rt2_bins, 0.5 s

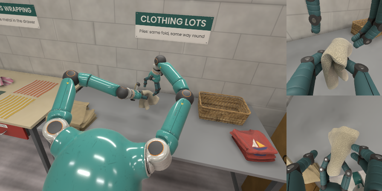R 638 -90 254, 13 24 -96, -48 -83 -27, 82, tips 0 -50 146, 12 49 146, -12 49 146. L 607 -64 212, 77 -44 -47, -50 -87 0, 5, tips 0 11 146, 12 -11 147, -12 -11 147. Base. Camera -377 -259 828, 84 18 -52, 23 -97 4

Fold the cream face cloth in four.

0 127 102 159 127 121 134 90 128 128 128 128 128 128 128 128 128 128 128 129 126 137 134 255 128 128 128 128 128 128 128 128 128 128 128 128
